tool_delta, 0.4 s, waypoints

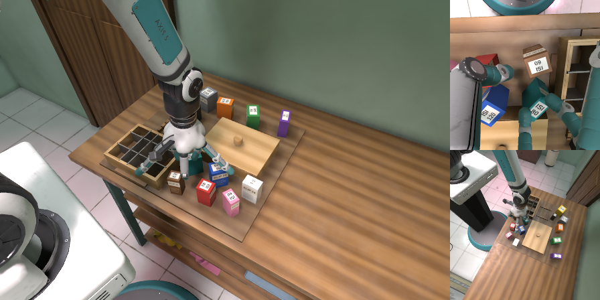R -105 576 466, -7 100 -4, -6 3 100, 54, tips 0 -35 146, 113 -36 129, 21 29 147, -20 28 146, -113 -36 129. Base. Camera 685, 0 75 67, 100 1 0

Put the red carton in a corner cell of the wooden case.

R449453499492504557501t500500500i499500501m500500500r500500500l501500501
